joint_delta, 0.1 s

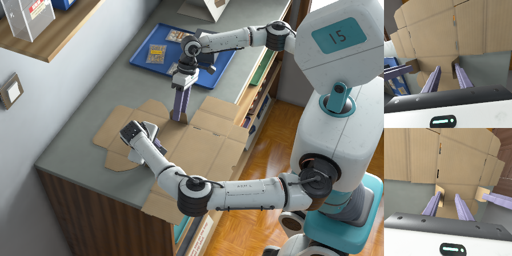R joints 88 16 -88 57 -72 75 -145, 588 -18 924, -2 42 -91, -5 91 42, 46. L joints 98 38 -106 69 -58 69 -153, 579 175 922, 2 -42 -91, -5 91 -42, 46. Torso joints 341. Base. Camera -15 1031 2309, 30 -56 -77, -89 -46 -1

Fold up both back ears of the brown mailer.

R490458496475492482513499 L495466486499505470522499 B500500500
